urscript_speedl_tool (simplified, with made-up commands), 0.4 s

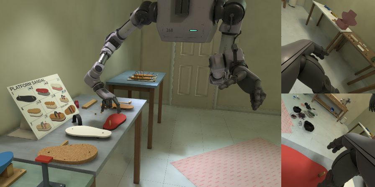R -164 429 1198, 10 99 -10, 88 -13 -45, 96, tips 15 -12 123, 26 106 124, 5 106 125, -11 40 65, -27 38 59. L 329 174 686, -65 45 -61, -74 -20 64, 96, tips 15 12 123, 26 -105 124, 5 -106 125, -16 -106 122, -40 -102 103. Base. Camera 526, 1 26 97, 100 -3 0

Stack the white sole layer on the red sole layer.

right: speedl(in_tool([-0.082, 0.007, -0.029, 0.06, -0.03, 0.70]), a=5)
right: rq_move(0)
right: set_thumb([0.000, 0.000, 0.000])
right: set_index([0.000, 0.000, 0.000])
right: set_middle([0.000, 0.000, 0.000])
right: set_ring([0.000, 0.000, 0.000])
right: set_little([0.000, 0.000, 0.000])
left: speedl(in_tool([0.000, 0.000, 0.000, 0.00, 0.00, 0.00]), a=5)
left: rq_move(0)
left: set_thumb([0.000, 0.000, 0.000])
left: set_index([0.000, 0.000, 0.000])
left: set_middle([0.000, 0.000, 0.000])
left: set_ring([0.000, 0.000, 0.000])
left: set_little([0.000, 0.000, 0.000])
set_base([0.000, 0.000, 0.000])
